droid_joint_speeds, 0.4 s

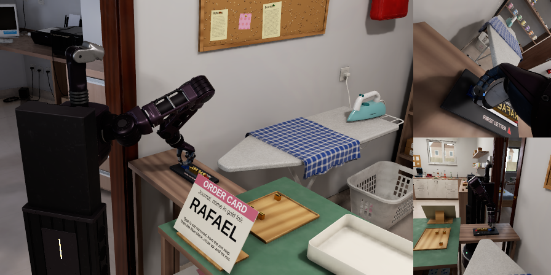R joints -50 133 12 135 41 -64 142, 400 -292 892, -1 1 -100, 73 -68 -1, 20, tips 13 23 104, 19 56 105, 5 54 105, -8 36 47, -18 35 43. Torso joints 650. Base. Camera -1348 -766 1805, 89 20 -40, 23 -97 3

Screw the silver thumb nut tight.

[-0.24, 0.24, 0.40, -0.37, 1.10, -0.38, 0.70, 0.75, -0.007, -0.038, 0.010, 0.003, 0.020, 0.005, -0.001, 0.016, 0.006, 0.000, 0.000, 0.000, 0.000, 0.000, 0.000, -0.003, 0.000, 0.000, 0.000]
